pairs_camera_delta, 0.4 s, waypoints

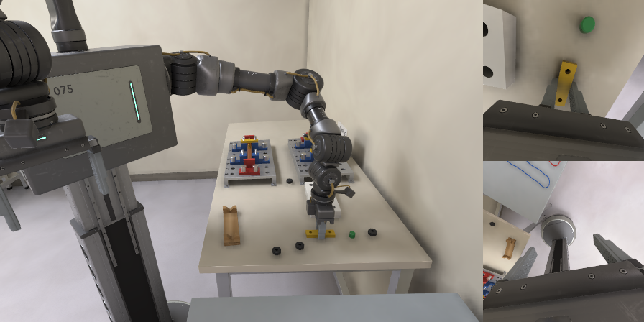R -269 61 420, 6 90 43, -71 34 -61, 110. L 248 224 882, 6 90 43, -5 44 -90, 23. Camera 611, -6 -90 -43

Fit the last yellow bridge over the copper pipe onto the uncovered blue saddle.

R: position x=+0 y=+0 z=+0 | L: position x=-22 y=-57 z=+20 grip=-23
